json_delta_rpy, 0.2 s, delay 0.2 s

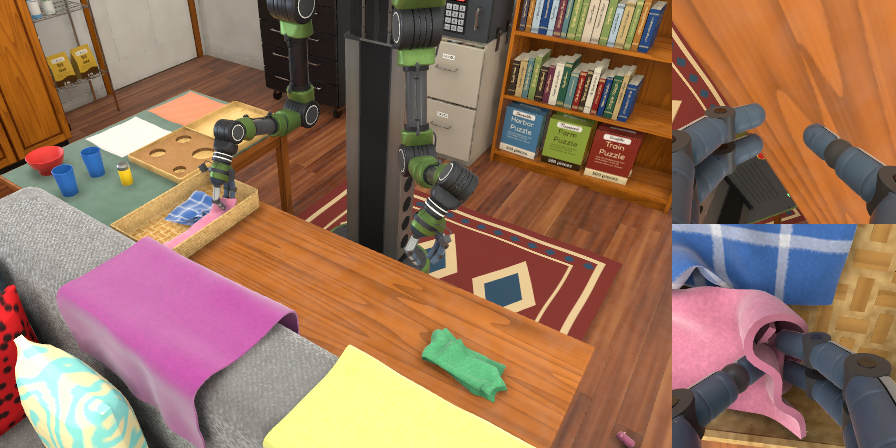R 483 -213 50, 3 0 -100, -97 -23 -3, 3, tips 0 -17 144, 12 3 146, -12 3 146. L 432 476 118, 0 0 -100, 85 -53 0, 26, tips 0 22 145, 12 -21 146, -12 -21 147. Base. Camera 1440 944 1065, -64 -48 -61, -59 81 -2

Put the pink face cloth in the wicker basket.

{"right": {"position": {"x": 0.1, "y": -0.1, "z": -0.6}, "grip": 0.00}, "left": {"grip": 0.21}}
